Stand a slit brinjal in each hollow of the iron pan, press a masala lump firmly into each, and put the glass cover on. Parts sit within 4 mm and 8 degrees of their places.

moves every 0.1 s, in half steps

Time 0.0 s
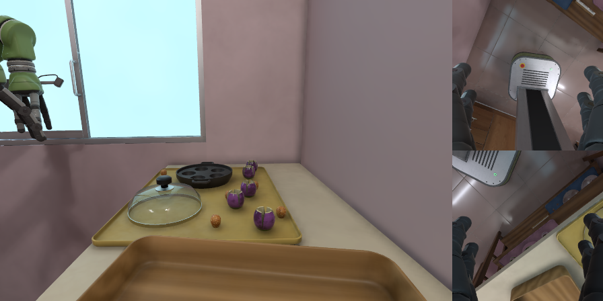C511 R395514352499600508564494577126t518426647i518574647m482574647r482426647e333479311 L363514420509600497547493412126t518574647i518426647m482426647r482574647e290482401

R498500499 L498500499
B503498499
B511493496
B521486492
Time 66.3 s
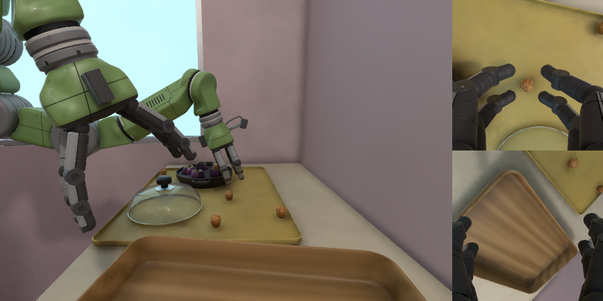C511 R472524323531593520568463564126t518426647i518574647m482574647r482426647e398516289 L505549407533594506518500402029t518522647i518478647m482477647r482522646e413518391

L503526503
L504536501
L504538501
L500532500
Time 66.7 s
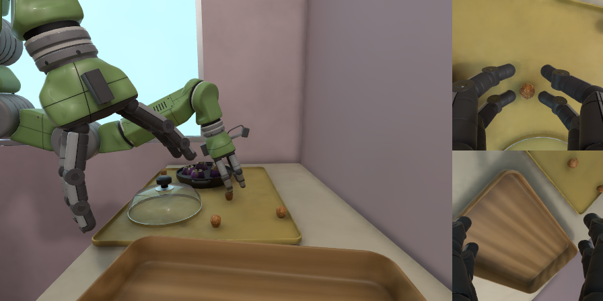C511 R472524323531593520568463563126t518426647i518574647m482574647r482426647e398516289 L506556407533594506518500402029t518522647i518478647m482477647r482522646e413520391

L498522500t500497500i500503500m500503500r500498500
L498512500t500495500i500508500m500505500r500493500
Lt500495500i500505500m500505500r500491500
Lt500495500i500505500m500505500r500496500
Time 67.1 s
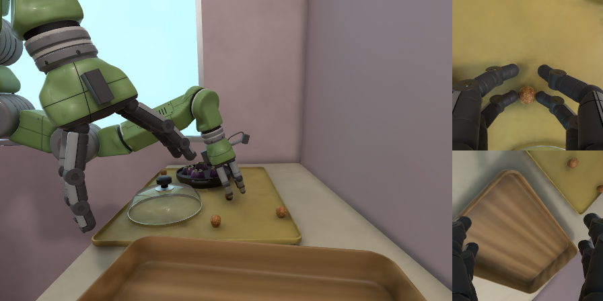C511 R472524323531593520568463564126t518426647i518574647m482574647r482426647e398516289 L506559407533594506518500402019t518518647i518483647m482481647r482517646e412522391

L498500500t500495500i500505500m500501500r500501500
Lt500499499i500502499m500504498r500497499
Lt500497498i500506497m500508497r500491497
Lt500494497i500510495m500513495r500486495
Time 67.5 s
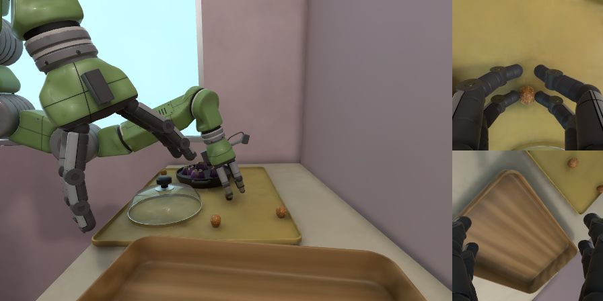C511 R472524323531593520568463564126t518426647i518574647m482574647r482426647e398516289 L506560407533594506518500402011t518514646i518487645m482482646r482517646e412522391

Lt500493497i500510496m500514495r500486495
hold
Li500503499
Lt500499500
Lt500504502i500495502m500506498r500494498
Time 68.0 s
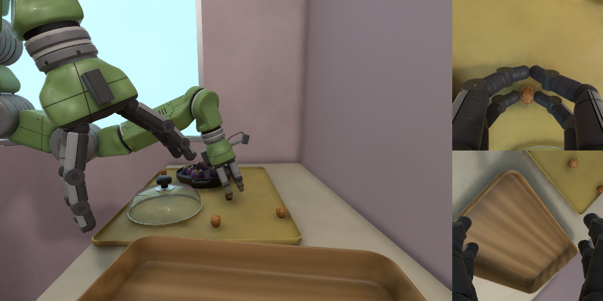C511 R472524323531593520568463564126t518426647i518574647m482574647r482426647e398516289 L506560407533594506518500402000t518509644i518495642m482483646r482515646e412522391

Lt500505502i500493503m500504499r500496499
L498496500t500502500i500497501m500508497r500492497
L500482502t500496498i500505498m500513495r500487495
L499464506498500500500
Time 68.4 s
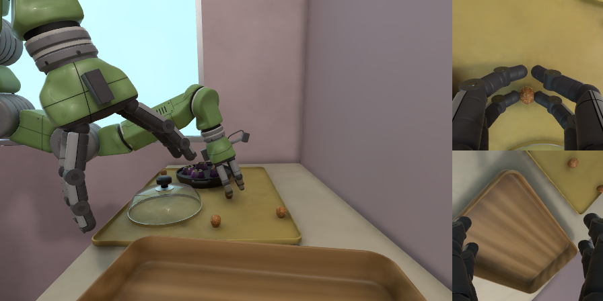C511 R472524323531593520568463564126t518426647i518574647m482574647r482426647e398516289 L506557407533594506518500402001t518510644i518493643m482483646r482515646e412521391

L494446527498498500500r500487495
L489436553500494500500t500499500
L483440576500492500500
L482452592500490500500
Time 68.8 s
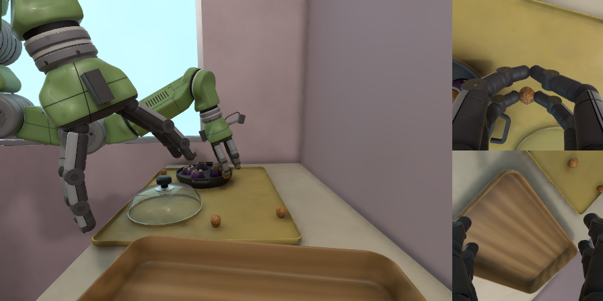C511 R472524323531593520568463563126t518426647i518574647m482574647r482426647e398516289 L503545420533594507522499402000t518509644i518495642m482483646r482515646e414517395

L480464600500488500500
L480470602500488500500
L480478602502488500500
L480486602502488500500
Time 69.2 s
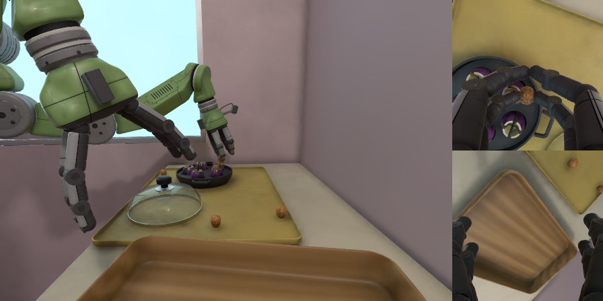C511 R472524323531593520568463564126t518426647i518574647m482574647r482426647e398516289 L500540439532594509529499404000t518509644i518495642m482483646r482515646e416512404

L478498600502488500500
L480506594500490500500
L484516572500492500500
L490518547502494500500
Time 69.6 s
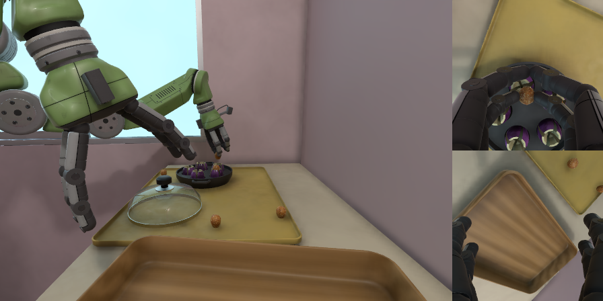C511 R472524324531593520568463564126t518426647i518574647m482574647r482426647e398516289 L496542459531594511536499407000t518509644i518495642m482483646r482515646e416510413

L495512522
hold
L498498498
hold
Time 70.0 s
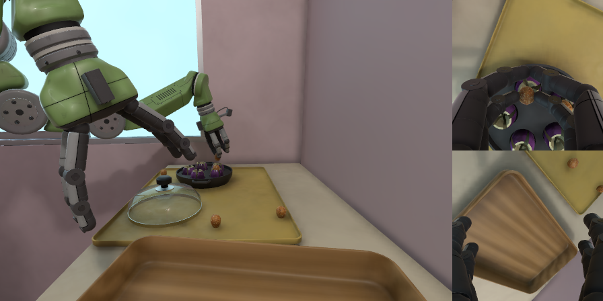C511 R472524323531593520568463564126t518426647i518574647m482574647r482426647e398516289 L496544462531594513538500407000t518509644i518495642m482483646r482515646e416510414

hold
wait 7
L498506498
L499516496
L499522496
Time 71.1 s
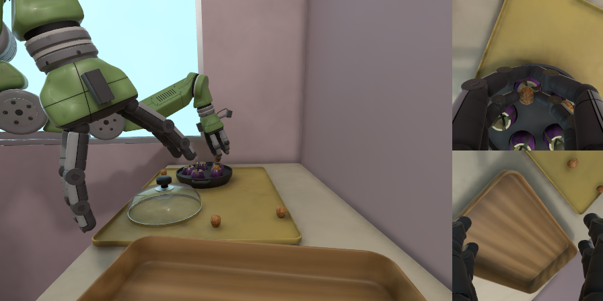C511 R472524323531593520568463564126t518426647i518574647m482574647r482426647e398516289 L496545461531594512537500407000t518509644i518495642m482483646r482515646e416511413

L498520498
L498516500t500502501i500498501m500509497r500491497
L498510500t500507502i500491503m500503499r500498499
L498506498t500510503i500486504m500498501r500504501
